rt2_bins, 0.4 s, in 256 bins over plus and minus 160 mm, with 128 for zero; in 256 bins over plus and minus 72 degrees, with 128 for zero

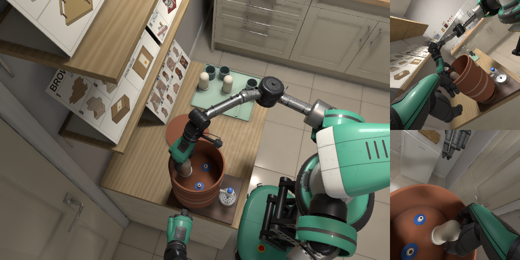R 556 60 321, 0 -2 -100, 41 91 -1, 36, tips 15 12 125, 15 82 126, 7 44 74, -10 41 65, -21 39 58. L 485 297 388, 19 -25 -95, -4 97 -26, 24, tips 15 -27 124, 23 -67 125, 6 -66 125, -10 -40 66, -22 -40 59. Base. Camera 382 484 1556, 13 -42 -90, -96 -29 0

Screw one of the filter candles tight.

0 128 128 128 129 128 177 180 128 131 128 128 123 128 128 128 128 128 128 128 128 128 129 128 128 128 128 128 128 192 128 128 128 128 128 128 128 128 128 128 128 128 128 128 128 128 128 128
